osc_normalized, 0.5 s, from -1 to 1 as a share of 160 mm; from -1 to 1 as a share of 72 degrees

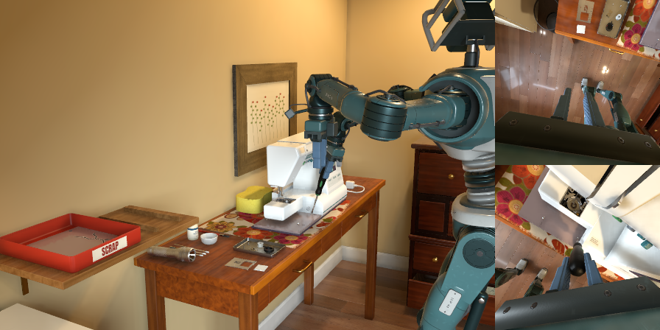R 522 -143 950, 30 -3 -95, 68 -69 24, 25. L 358 328 1095, 1 0 -100, 1 -100 0, 24. Base. Camera -138 1598 1382, 48 -85 -21, -87 -49 -2

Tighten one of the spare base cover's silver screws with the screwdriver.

[-0.005, -0.008, -0.002, 0.192, -0.020, -0.607, 1.00, 0.000, 0.000, 0.000, 0.000, 0.000, 0.000, 0.55, 0.000, 0.000, 0.000]
